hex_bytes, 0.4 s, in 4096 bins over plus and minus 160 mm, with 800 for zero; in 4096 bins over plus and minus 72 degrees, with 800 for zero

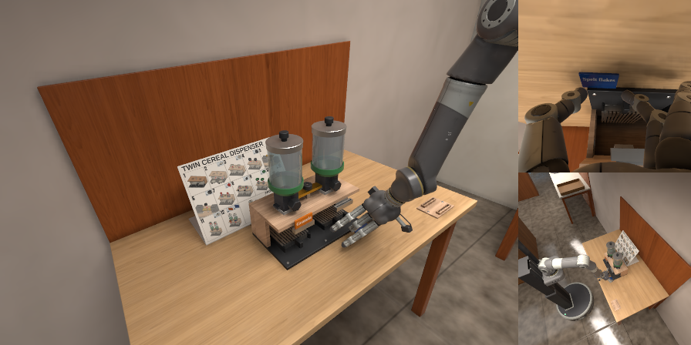R 317 639 741, -28 86 43, -85 0 -53, 61, tips 0 -43 176, 30 123 158, 0 41 178, -30 125 157. Base. Camera 678, -4 48 88, 100 8 0

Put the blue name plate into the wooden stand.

8457A681E7F180B7F8986800800800800800800800800800800800800800800800
